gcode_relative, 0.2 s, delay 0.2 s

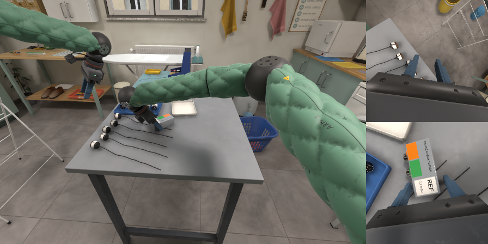R 770 299 27, 38 -32 -87, -63 -78 1, 80. L 689 569 207, -25 42 -87, 65 74 17, 41. Camera 149 26 502, 80 17 -57, 21 -98 0

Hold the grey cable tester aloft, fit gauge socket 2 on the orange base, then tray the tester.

T1 G91 G1 X0.0 Y0.0 Z0.0 A-0.1 B0.1 C0.0 S42.3
